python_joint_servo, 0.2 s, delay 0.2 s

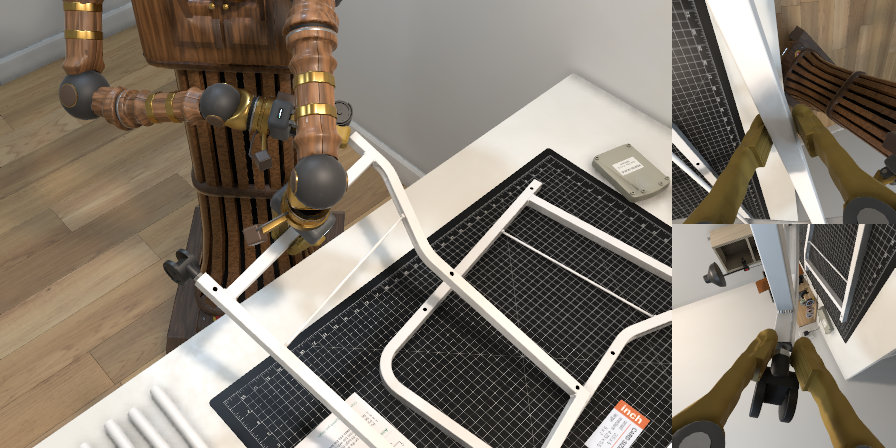R joints 34 7 114 104 52 29 106, 355 227 999, 14 98 -16, -54 -6 -84, 15. L joints 109 -11 -17 50 35 -80 133, 563 156 978, -30 -24 -92, -53 -76 37, 18. Torso joints 456. Camera 1299 252 1878, -65 -2 -76, -5 100 1
right.servo_j([0.601, 0.122, 1.990, 1.808, 0.900, 0.510, 1.847])
right.gripper.move(0.015)
left.servo_j([1.899, -0.190, -0.303, 0.876, 0.612, -1.397, 2.315])
left.gripper.move(0.018)
torso.move(0.456)

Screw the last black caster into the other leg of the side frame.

right.servo_j([0.203, -0.020, 2.191, 1.809, 0.773, 0.398, 2.071])
right.gripper.move(0.030)
left.servo_j([1.897, -0.189, -0.301, 0.874, 0.610, -1.407, 2.307])
left.gripper.move(0.000)
